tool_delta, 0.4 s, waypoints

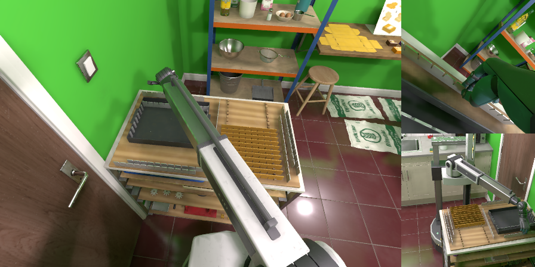R -156 743 826, 0 100 0, 12 0 99, 0, tips 15 41 122, 23 54 121, 6 54 123, -8 30 71, -17 31 63. Base. Head 10 53. Camera 1669, 0 80 60, 100 0 0

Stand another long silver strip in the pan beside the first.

R500500492500500497501t502514494i499493498m500492496r500499494l501500495
